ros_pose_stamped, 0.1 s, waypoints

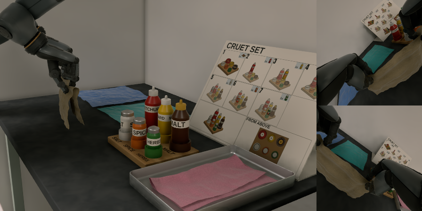R 407 -42 147, 11 -3 -99, 98 -17 11, 0, tips 16 40 122, 24 52 123, 6 45 63, -14 43 56. L 455 141 147, 11 -2 -99, -95 30 -11, 0, tips 16 -41 122, 24 -54 124, 6 -45 63, -14 -43 56. Base. Camera 93 -1015 390, 51 81 -28, 85 -53 1
right_pose: {position: {x: 0.4075, y: -0.0416, z: 0.1474}, orientation: {x: 0.765, y: 0.642, z: 0.031, w: 0.047}}
right_gripper: {position: 0.0000}
right_thumb: {thumb_x: 0.0162, thumb_y: 0.0401, thumb_z: 0.1222}
right_index: {index_x: 0.0240, index_y: 0.0523, index_z: 0.1232}
right_middle: {middle_x: 0.0056, middle_y: 0.0449, middle_z: 0.0632}
right_ring: {ring_x: -0.0136, ring_y: 0.0430, ring_z: 0.0561}
left_pose: {position: {x: 0.4549, y: 0.1414, z: 0.1469}, orientation: {x: -0.592, y: 0.804, z: -0.041, w: 0.039}}
left_gripper: {position: 0.0000}
left_thumb: {thumb_x: 0.0156, thumb_y: -0.0406, thumb_z: 0.1221}
left_index: {index_x: 0.0241, index_y: -0.0538, index_z: 0.1237}
left_middle: {middle_x: 0.0056, middle_y: -0.0450, middle_z: 0.0632}
left_ring: {ring_x: -0.0135, ring_y: -0.0425, ring_z: 0.0564}
base: {forward: 0.0000, left: 0.0000, turn_left: 0.000}

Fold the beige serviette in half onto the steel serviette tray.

right_pose: {position: {x: 0.4151, y: -0.0393, z: 0.1683}, orientation: {x: 0.755, y: 0.654, z: 0.024, w: 0.040}}
right_thumb: {thumb_x: 0.0188, thumb_y: 0.0531, thumb_z: 0.1170}
right_index: {index_x: 0.0231, index_y: 0.0401, index_z: 0.1178}
right_middle: {middle_x: 0.0056, middle_y: 0.0450, middle_z: 0.0631}
right_ring: {ring_x: -0.0134, ring_y: 0.0426, ring_z: 0.0562}
left_pose: {position: {x: 0.4674, y: 0.1419, z: 0.1668}, orientation: {x: -0.577, y: 0.814, z: -0.050, w: 0.041}}
left_thumb: {thumb_x: 0.0187, thumb_y: -0.0542, thumb_z: 0.1170}
left_index: {index_x: 0.0231, index_y: -0.0399, index_z: 0.1175}
left_middle: {middle_x: 0.0056, middle_y: -0.0450, middle_z: 0.0631}
left_ring: {ring_x: -0.0134, ring_y: -0.0426, ring_z: 0.0563}
